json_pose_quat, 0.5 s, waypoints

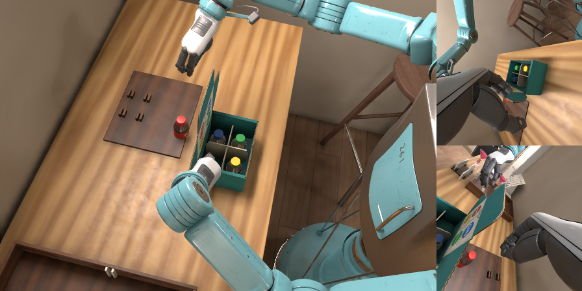R 616 -213 237, 19 10 -98, 39 90 17, 0, tips 15 43 124, 21 52 126, 4 50 125. L 563 64 205, 38 -21 -90, 49 87 0, 57, tips 15 -11 125, 21 -83 126, 4 -83 125. Base. Camera 506 438 997, 1 -51 -86, -99 -15 7
{"right": {"position": [0.616, -0.213, 0.237], "rotation": [0.084, 0.207, 0.972, 0.071], "gripper": 0.000, "thumb": [0.015, 0.043, 0.124], "index": [0.021, 0.052, 0.126], "middle": [0.004, 0.050, 0.125]}, "left": {"position": [0.563, 0.064, 0.205], "rotation": [0.218, 0.248, 0.942, -0.056], "gripper": 0.057, "thumb": [0.015, -0.011, 0.125], "index": [0.021, -0.083, 0.126], "middle": [0.004, -0.083, 0.125]}, "base": [0.000, 0.000, 0.000]}

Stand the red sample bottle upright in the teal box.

{"right": {"position": [0.620, -0.196, 0.183], "rotation": [0.081, 0.156, 0.983, 0.059], "gripper": 0.036, "thumb": [0.015, 0.019, 0.125], "index": [0.021, 0.074, 0.126], "middle": [0.004, 0.073, 0.126]}, "left": {"thumb": [0.015, -0.010, 0.125], "middle": [0.004, -0.082, 0.125]}}
